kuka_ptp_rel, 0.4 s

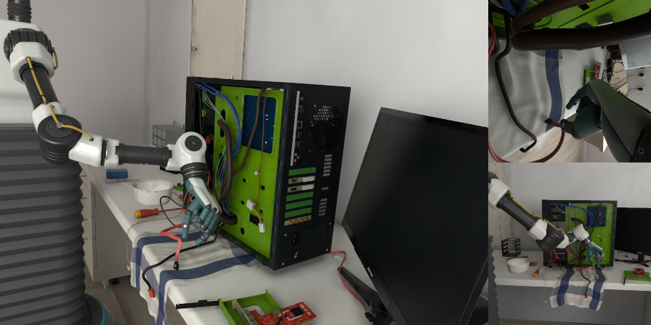R joints 7 49 76 13 -83 33, 325 -657 817, -51 -13 -85, 60 -77 -24, 11, tips 15 28 124, 16 65 125, 7 43 74, -10 40 66, -22 39 59. Torso joints 352. Camera -17 -1414 1188, 52 83 -21, 85 -52 6

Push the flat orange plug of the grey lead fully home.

PTP_REL {A1 -0.88, A2 1.86, A3 2.30, A4 1.96, A5 -0.89, A6 1.21}
GRIP(11.0)
SET_torso({t1 -22.5})
